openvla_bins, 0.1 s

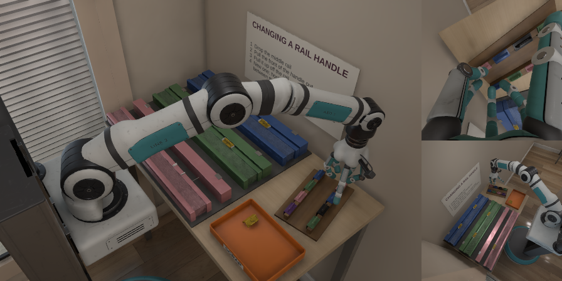R 406 108 1170, -2 71 71, -76 -47 45, 32, tips 0 -25 147, 111 -36 131, 14 19 146, -14 19 147, -27 -9 151. Base. Camera 942, -3 -73 -68

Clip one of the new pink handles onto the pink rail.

131 128 132 128 128 128 52 128 128 128 128 128 128 128 128 128 128 128 128 133 129 125 128 128 128
